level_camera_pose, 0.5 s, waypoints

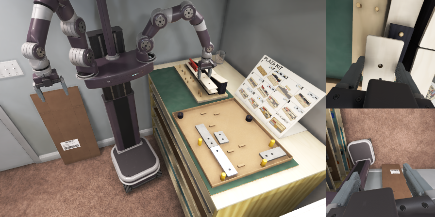R -526 568 747, 0 100 0, -88 0 -47, 94. L 278 783 1222, 0 100 -1, 96 0 29, 68. Base. Camera 919, -1 66 75, 100 2 0
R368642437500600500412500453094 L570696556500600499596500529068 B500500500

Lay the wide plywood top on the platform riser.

L572695574503600500596497527058
